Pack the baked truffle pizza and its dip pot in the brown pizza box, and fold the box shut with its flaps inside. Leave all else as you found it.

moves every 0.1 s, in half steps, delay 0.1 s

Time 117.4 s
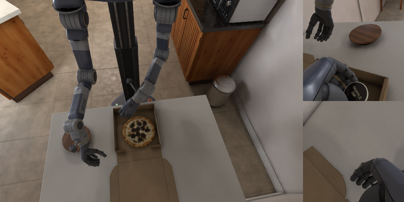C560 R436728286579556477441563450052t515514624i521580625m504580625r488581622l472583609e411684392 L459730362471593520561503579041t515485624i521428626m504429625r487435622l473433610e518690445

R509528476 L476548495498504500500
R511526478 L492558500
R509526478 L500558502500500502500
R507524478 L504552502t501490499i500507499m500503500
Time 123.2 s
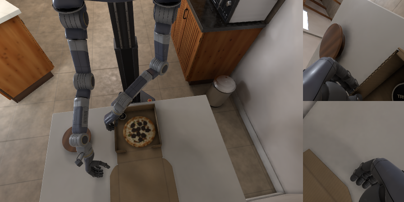C560 R439742275579557476440563451052t515514624i521580625m504580625r488581622l472583609e413677377 L444745342515595471598489515001t515463624i521447626m504447626r488448622l472438610e513687416

Lt500492497i500506498m500505499r500504499l500511500
Lt501487495i500509497m500506498r500503499
Lt501486495r500504498
L502494500498500502500r501503499
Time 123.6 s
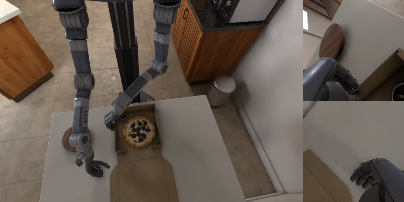C560 R439742275579557476440563451052t515514624i521580625m504580625r488581622l472583609e413677377 L444745342515595471598489515000t515463624i521448625m504449625r487449622l472450610e513687416

L504488502498500504500m500503499
L506480502500500508500
L508472504500500510500
L510468504498500512500
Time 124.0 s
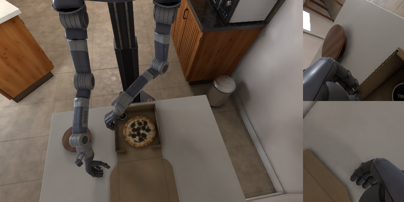C560 R439742275579557476440563451052t515514624i521580625m504580625r488581622l472583609e413677377 L445742342512595471599493515000t515462624i522449625m504449625r488450622l472451610e514688418

L510468504498500512500
L510472502498500512500
L508478502498498510500
L506486502
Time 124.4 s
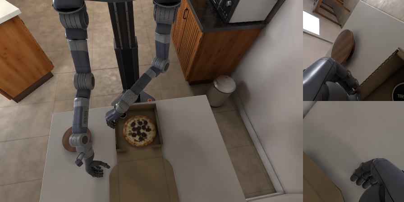C560 R439742275579557476440563451052t515514624i521580625m504580625r488581622l472583609e413677378 L446736342503595469599502515000t515462624i522449625m504449625r488450622l472451610e516689422

L504494502500500502500
L502496502
hold
hold
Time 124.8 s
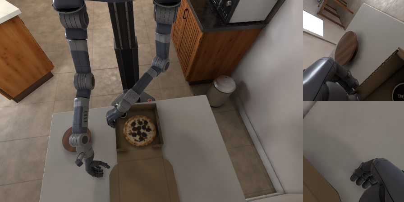C560 R439742275579557476440563451052t515514624i521580625m504580625r488581622l472583609e413677377 L447735342501595469599504515000t515462624i522449625m504449625r488450622l472451610e516689423

hold
hold
L502498504
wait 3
R508500502500502498500t500509500i500492500m500492500r500491500l500492500
R516504503t500513500i500488500m500488500r500488500l500489500
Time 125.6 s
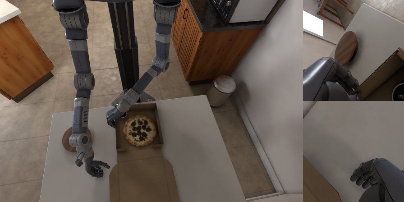C560 R439742275579557476440563451052t515514624i521580625m504580625r488581622l472583609e413677378 L447735343501595469599504515000t515462624i522449625m504449625r488450622l472451610e516689423

R526510503500506496500t500512500i500488500m500488500r500487500l500489500
R534516503500508496500t500504500i500496500m500496500r500496499l500495500 Lm501504498r500504498
R540516503500508496500t500504499i500498500m500499500r500496500l500494500
R538514503500508496500t500502500i500498500m500497500r500497500l500497500
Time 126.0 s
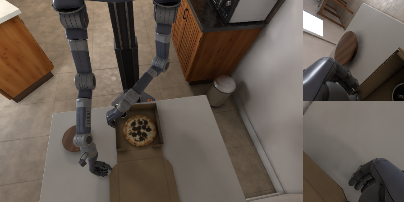C560 R444744275579555473440565453028t515526625i521568625m504568625r488568622l472571609e415676377 L447735343501595469599504515000t515463624i522449625m504449625r488450622l472451610e516689423

R528512505500506496500t500504500i500496500m500495500l500496500 L498502502500500496500
R518508505500504498500t500499500i500501500m500501500r500497500l500497500 L496510502500500494500
R508502502t500503499i500499500m500501500 L492518502502498492500
R504498502t501509498i500495499m500498499r500500499l501500500 L490526502502498488500
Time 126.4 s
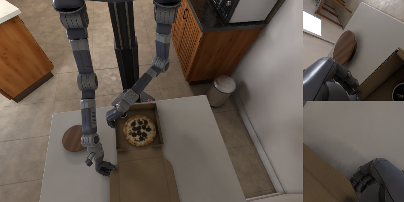C560 R450747275579553470439566457023t515528624i521566625m504566625r488565622l472567609e418675376 L447736343503595469599502515000t515463624i522449625m504449625r487450622l472451610e516689422

Rt501512497i500493499r500501500 L490530502500500486500
R500496504500500498500r500497500l500497500 L492528502502500488500
R500494504496498498500i500495499m500498500l500496500 L494522502502500492500
R498492504490496498500t500502500i500496499m500498500r500496500l500496500 L498516502500500494500
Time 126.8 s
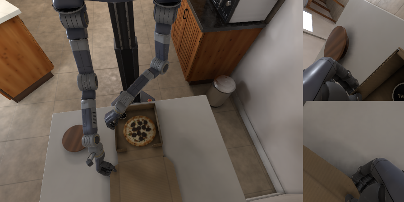C560 R451747275580553470440567457011t516538622i521564625m504564624r488564622l473566609e418675376 L445742342512595471599492515000t515463624i522449625m504449625r487450622l472451610e514688418

R498488504480494493500t499490503i500501500m500501501r500503500l500503500 L500510502
R496482502474492491500i500501501m500501501 L500508504
R494474502470490489500i500501501
R494468502468488487500
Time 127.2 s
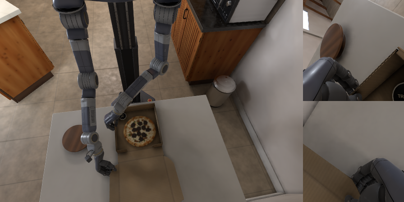C560 R450745275583545468445563446017t515533624i521566626m504564625r488563622l472565610e417678381 L444744342514594471598490515000t515463624i522449625m504450625r487451622l472451610e513687417

R494464502468488487500 Lt502487496
R496460502468488487500i500496499
R496454504468488487500i500495499
R496452508468486489500
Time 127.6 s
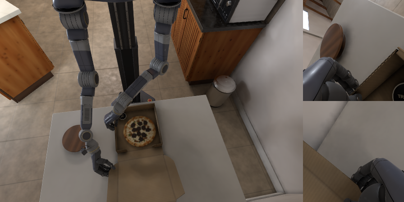C560 R449739275589531466454555430021t515529624i521567626m504564625r488565622l472567610e415681385 L444744342514594470598490515000t515463624i522450625m504450625r487451622l472451610e513687417

R496442510468484497500i500495498 Lt502486495m500502499
R495434516470482503500i500495498
R495428522472480507500
R493426524474478509500
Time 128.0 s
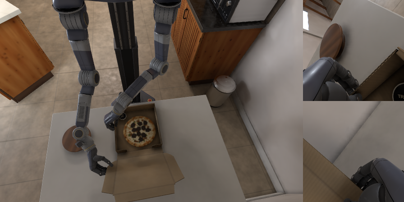C560 R448725277594519472467537413020t515529624i521564625m504564625r488565622l472567610e415683389 L444745342514595471598490515000t515463624i522449625m504449625r487451622l472451610e513687417

R493426528476480513500
R495430534475482515500
R493432540475484519500i500498500
R492436548477486523500
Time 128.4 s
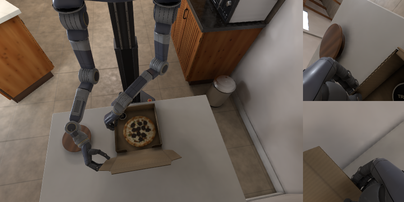C560 R446710283595524482478516404019t515529624i521563625m504564625r488565622l472567610e413686395 L444745342514595471598490515000t515463624i522449625m504449625r487450622l472451610e513687417

R492440552479488523500
R492444552479488525500
R492454552479488527500
R492464550481488527500i501499500
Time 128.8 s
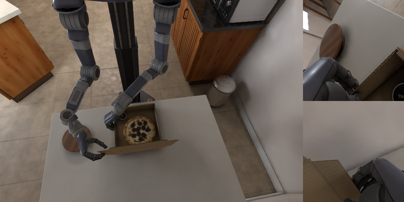C560 R444697294591539486486497401019t515529624i521563625m504564625r488565622l472567610e412688403 L444745342514595471598490515000t515463624i522449625m504449625r487450622l472451610e513687416

R494472550483488527500
R494476550483490529500
R494478548483490527500i500499500
R494480544485490525500 Lm500503498r501504498
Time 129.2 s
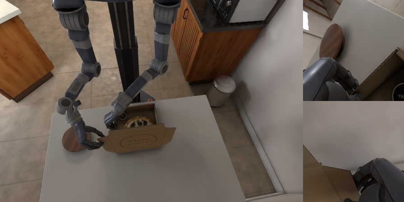C560 R442692304581556486496481402020t515529624i522563625m504564625r488565622l472567610e412690411 L444745342514595471598490515000t515463624i522449625m504449625r487450622l472451610e513687416

R497486534489492520500i499500500
R497490524494494514500
R500494512
hold
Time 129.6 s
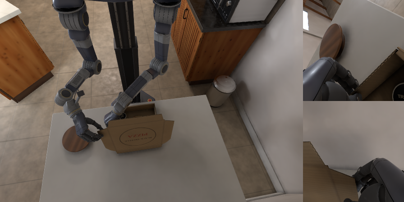C560 R440689311572567485506473404020t515529624i521564626m504564625r488565622l472567610e412690415 L444745342514595471598490515000t515463624i522449625m504449625r487451622l472451610e513687416

R502498502500500500500
hold
Lt501490497i499504498m500502499r501503498
R504498504500500506500i500499499 Lt500497499i500502500m500501500r500501500
R508494504500500512500 L504500502t500501500i500499500m500499500r500499500l500499500
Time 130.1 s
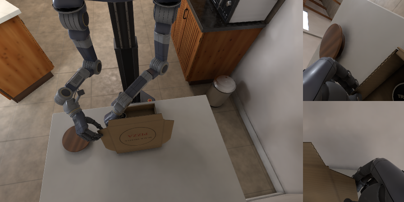C560 R440689312572568485506473404020t515529624i521564626m504564625r488565622l472567610e412690415 L444745342514595471598490515000t515463624i521449625m504449625r488450622l472451610e513687416

R512488504501500520500 Lt500502500i500498500m500498500r500498500l500497500
R514486506503500528500 L504498502t500503500i500496500m500496500r500496500l500496500
R516484507503502532500 L502490502t500504500i500496500m500495500r500496500l499495500
R518484507505502534500 L502478502t500511500i500485500m500488500r500487500l500481500
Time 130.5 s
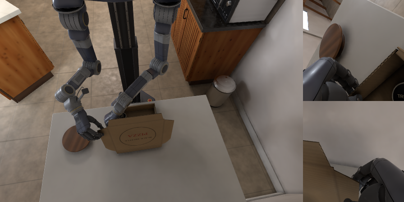C560 R442687312561578486510475404020t515529624i521564625m504564625r488565622l472567610e412690413 L444745342515595471598489515003t515465624i521447625m504447625r487448622l472449610e513687416

R516484507505500534500 L502458502t500517500i500484500m500482500r500477500l500479500
R514486506503500532500i501500500 L504440504500498500500t500512500i500483500m500486500r500481500l500483500
R512490506501500524500 L520432505502490504500t500507500m500489500l501490500
R508492504499502516500 L542430506504480508500l501494499
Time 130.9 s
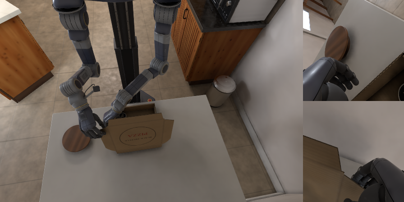C560 R444685313540591488514481403020t515529624i521564625m504564625r488565622l472567610e412689407 L445736342515595471598490516035t515480624i522430625m504430625r487428622l472428610e513687417

L568428506505468514500r500499500
R502496504500500502500i499500500 L588426509507460520500
L598428509507454522500
L602428510507452522500
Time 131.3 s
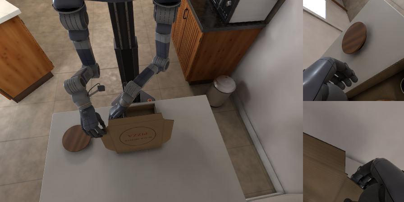C560 R445684313533594488515482403020t515529624i522564625m504564625r488565622l472567610e413689406 L458721344510597477593499537042t515482624i522425625m504425625r487425622l473422609e517689426

Ri500499501 L602428510509452522500
L602428512509452522500
Ri500499500 L602428512509452522500
L602428510509452522500
